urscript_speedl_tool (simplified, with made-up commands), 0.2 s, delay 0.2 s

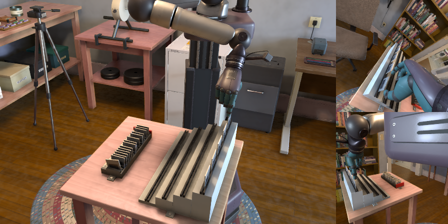R 224 542 947, 0 100 0, -35 0 -94, 34, tips 15 13 125, 15 81 126, 6 43 74, -10 40 66, -22 39 59. Base. Camera 720, 1 51 86, 100 -2 0

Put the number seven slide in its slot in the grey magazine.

speedl(in_tool([-0.001, 0.000, 0.026, 0.00, 0.00, 0.00]), a=5)
rq_move(166)
set_thumb([0.000, 0.000, 0.000])
set_index([0.000, 0.000, 0.000])
set_middle([0.000, 0.000, 0.000])
set_ring([0.000, 0.000, 0.000])
set_little([0.000, 0.000, 0.000])
set_base([0.000, 0.000, 0.00])
